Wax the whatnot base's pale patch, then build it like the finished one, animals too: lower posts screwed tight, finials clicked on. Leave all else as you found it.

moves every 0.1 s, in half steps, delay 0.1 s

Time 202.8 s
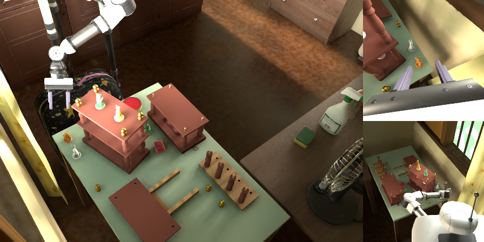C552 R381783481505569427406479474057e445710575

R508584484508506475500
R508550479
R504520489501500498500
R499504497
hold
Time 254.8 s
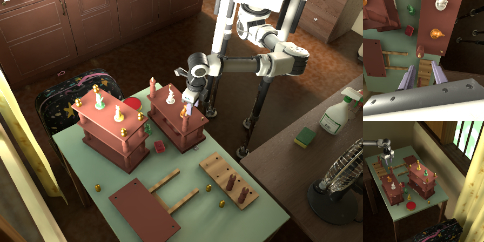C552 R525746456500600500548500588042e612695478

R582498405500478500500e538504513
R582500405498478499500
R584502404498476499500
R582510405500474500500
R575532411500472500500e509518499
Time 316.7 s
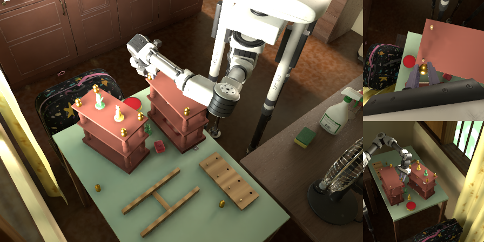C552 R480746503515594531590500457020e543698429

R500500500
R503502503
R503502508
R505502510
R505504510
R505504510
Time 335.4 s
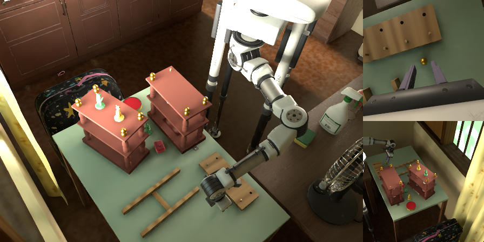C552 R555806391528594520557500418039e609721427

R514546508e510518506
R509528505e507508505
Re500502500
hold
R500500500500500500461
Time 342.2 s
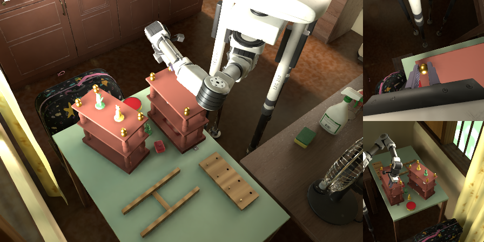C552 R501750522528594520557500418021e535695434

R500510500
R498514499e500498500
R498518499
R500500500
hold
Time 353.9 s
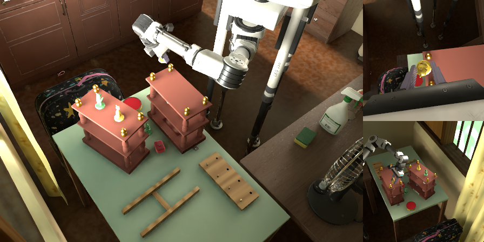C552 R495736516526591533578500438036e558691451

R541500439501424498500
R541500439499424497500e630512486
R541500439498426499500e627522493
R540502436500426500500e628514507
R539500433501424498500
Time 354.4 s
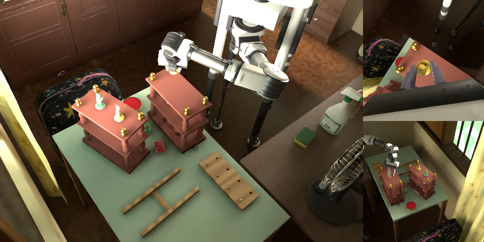C552 R505736501501591542600500496036e586695448

R539502433501424498500
R537506437500426500500
R533514442498426499500
R522538453498424499500e587474553
R513560466500428500500
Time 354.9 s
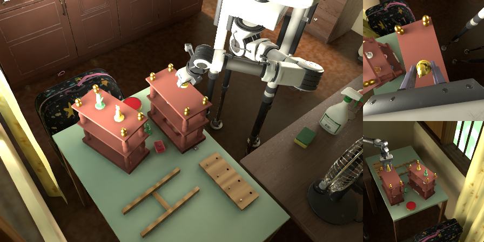C552 R514739485474591533579500562036e617693457

R505562481500450500500
R503550493500474500500
R501536498
R501524498
R500512500500500500500
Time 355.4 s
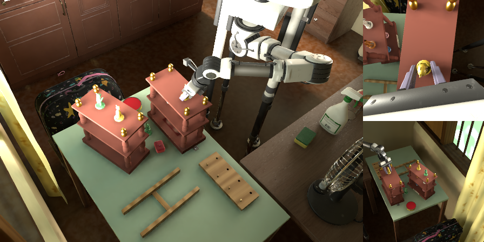C552 R515752481465591524555500583036e626690463

hold
hold
R500502500
R500500500501500498519
hold
hold
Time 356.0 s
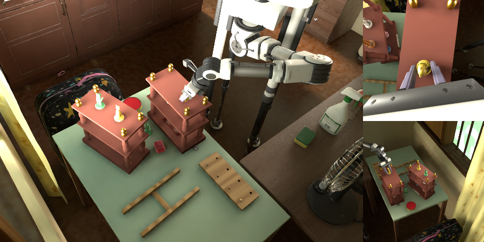C552 R515752481465591523555500584036e626691463

hold
hold
hold
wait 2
R511474494
R520446486
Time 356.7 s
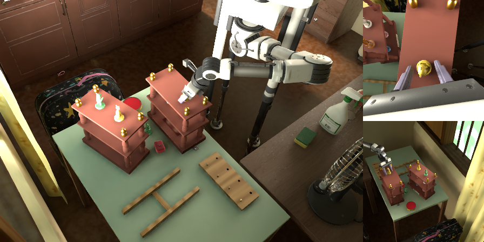C552 R515752481465591523555500583055e626691463

R529418481e530484529
R526402482499500497500
R497402492495500492500e478466500
R459416506492502486500e429466468
R420452514489502483500e380472443
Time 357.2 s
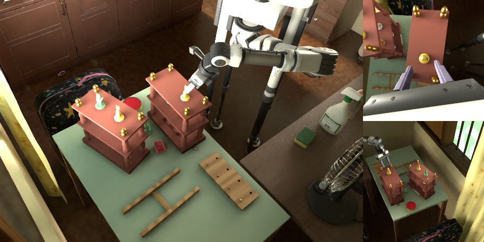C552 R520731477467592521555500584055e629686468

R397486518486500480500e349480435
R387502521486500480500e330492441
R389508521485500479500e326504456
R393526521483502476500e330500479
R401548517483502476500e342498499
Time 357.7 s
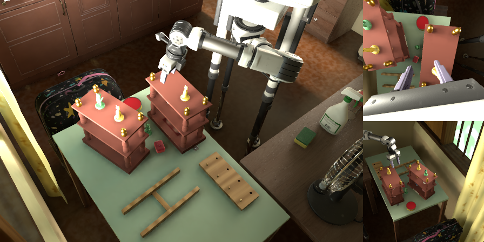C552 R494726482485598511555500583055e590682453

R420574512482500476500e362520502
R443596508482500476500e386516512
R464612503483500478500e413492524
R478616500484500481500e427474534
R485618501486500480500e424476541
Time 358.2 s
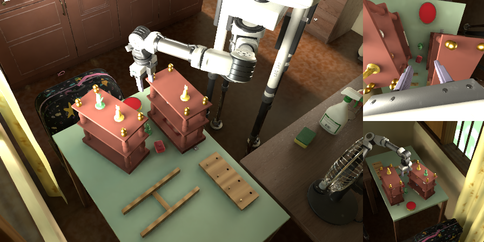C552 R475746485508600495556500583055e556683455

R485618501486500480503e415484547
R483616500486500482500e407494552
R485614501486500482500e404508555
R485616501486500482500e403526557
R487612499488502482500e409542553
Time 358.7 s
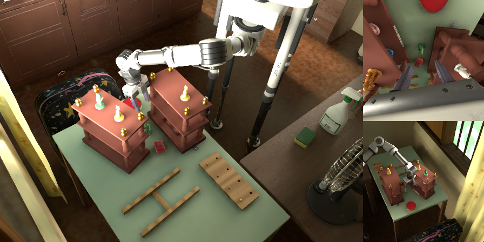C552 R471778486526595482556500583058e532680468

R498588495492502488500e439536534
R507560492e470520516
R509530493498500499500
hold
hold
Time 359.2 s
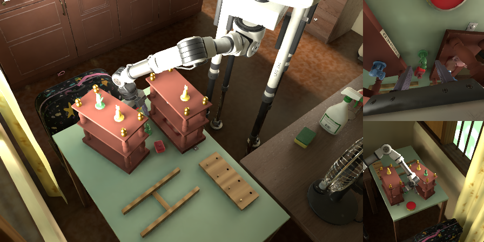C552 R471798484535591476557500582058e518688476

hold
R503508497
R507520494500502500500
R512532492e497512497
R514538491499502502500e496510500
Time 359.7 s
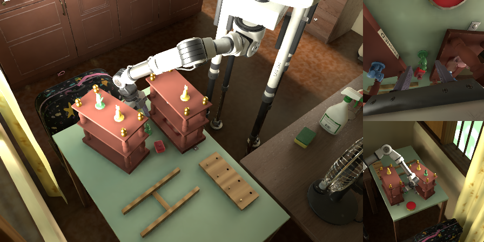C552 R472801484535590475558500582058e517690475

R515542489e492510503
R515542489e493512502
R515542489e490512505
R514542491e489512506
R512532492e492510505
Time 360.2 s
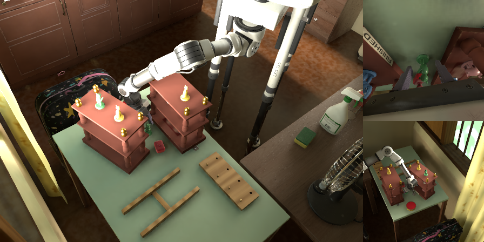C552 R476811481534591475558501581058e516692476

R509522493e495506502
hold
hold
hold
R500500500500500500460
R500500500500500500460
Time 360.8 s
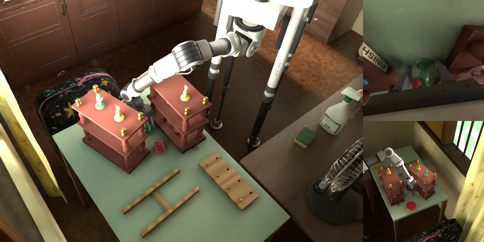C552 R478816480534591475558501581058e514694477

R500500500500500500460
R500500500500500500460
R500500500500500500463
hold
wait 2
R500486500
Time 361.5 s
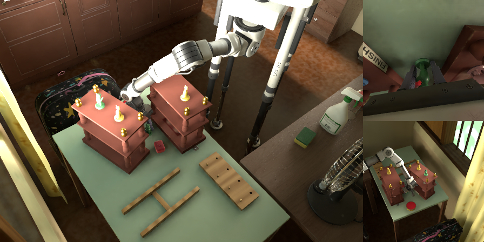C552 R478816480534591475558501581036e514694476

R496470505503502499500
R473456526507510494500e509506488
R446452552513520488500e500540483
R426454570520532486500e488566487
R415454576525544490500e476552508
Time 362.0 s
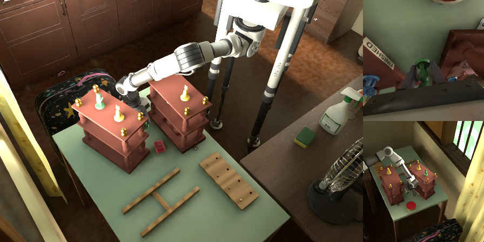C552 R472808485536590477564494577036e516695474

R418452569529558498500
R425450557530568505500
R441450537528572511500
R453448521527574515500e518478488
R465446508526574516500e531472476
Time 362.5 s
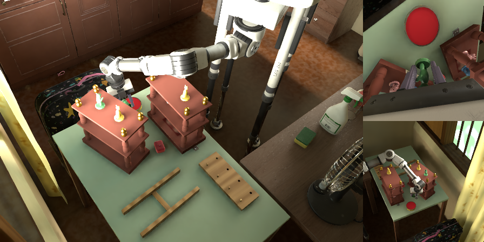C552 R452795501526595483593480530036e512701476

R474442501525574518500e542476465
R483438494524574520500e554480454
R491436490524574522500e562484451
R501432487521574523500e571486448
R511430483516574525500e578490449
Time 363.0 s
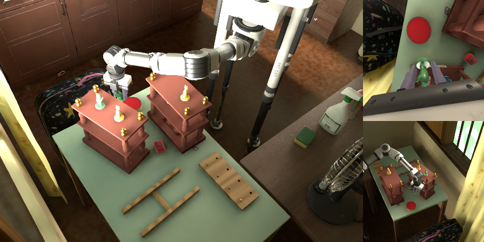C552 R445779501501600496592497460036e524695467

R519430479513572528500e587496448
R528434479509572531500e593506448
R537440476502572535500e603510450
R546446475496570539500e610516455
R558452473489568541500e618518462
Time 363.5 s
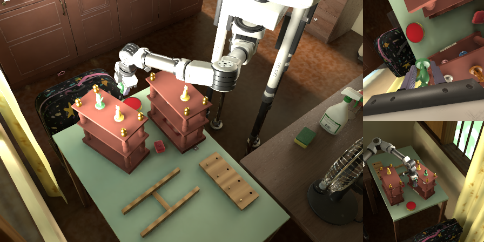C552 R453760495474596514537523410036e554696451

R571458472483566538500e628524468
R588458472477568532500e631526478
R602458480472570523500e627524489
R607464501473572513500e604522497
R605474523479576505500e575526501
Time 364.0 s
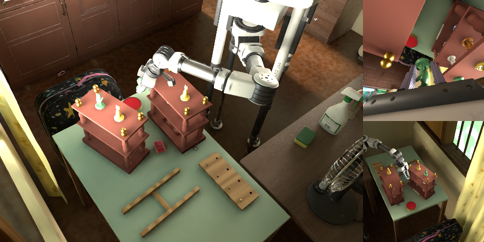C552 R472749489457588519477510403036e582700446

R591484537487580499500e541534499
R575492544493580495500e510536495
R564502544498580495500e497540492
R557510541500578496500e484542492
R540526529501558496500e483540494
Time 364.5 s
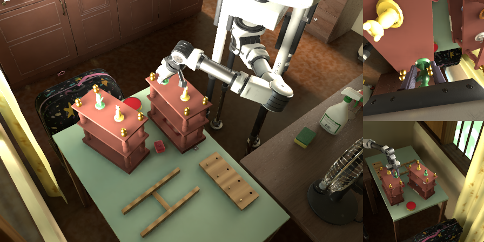C552 R495744498474591533419498441036e593709445

R521540517501534498500e491530496
R508538507e496522499
R502526501500504500500
hold
R500504500
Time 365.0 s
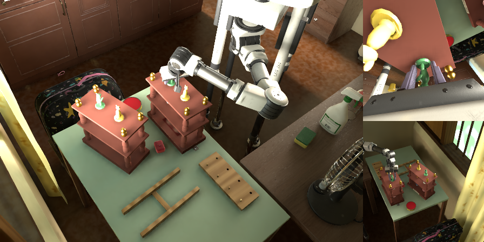C552 R501752502486591540406500467036e591717444

hold
hold
hold
R500500500500500500519
hold
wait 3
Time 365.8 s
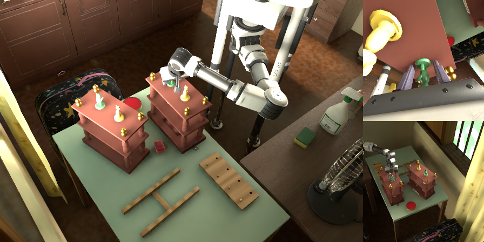C552 R501752502486591540405500467055e591717444

hold
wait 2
R504472489
R508442479500500500535
R506416490e499456504
R497404514e481442504
